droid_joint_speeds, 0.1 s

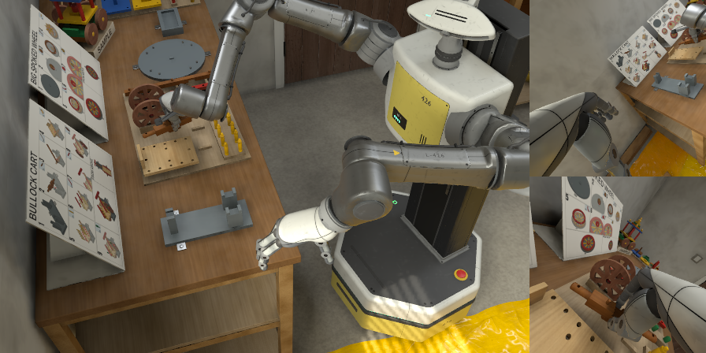R joints 111 54 -123 94 87 -93 141, 698 -393 71, -1 -17 -99, 2 -99 17, 6, tips 16 35 134, 17 66 135, 7 47 73, -11 45 64. L joints -52 146 70 78 128 -60 -4, 689 320 293, 0 0 -100, -86 52 0, 104, tips 9 10 133, 25 -112 135, 7 -113 135, -11 -113 131. Torso joints 541. Base. Camera 996 826 1174, -29 -60 -74, -88 47 -3

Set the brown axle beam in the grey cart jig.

[0.27, -0.07, 0.05, 0.51, -0.26, 0.07, -0.06, 1.00, 0.000, 0.000, 0.000, 0.000, 0.000, 0.000, 0.000, 0.000, 0.000, 0.000, 0.006, -0.010, -0.01, 0.00, -0.01, 0.02, -0.01, 0.03, 0.01, 0.00, 0.000, 0.000, 0.000, 0.000, 0.000, 0.000, 0.000, 0.000, 0.000, 0.000, 0.000, 0.000, 0.010, 0.000, 0.000, 0.00]
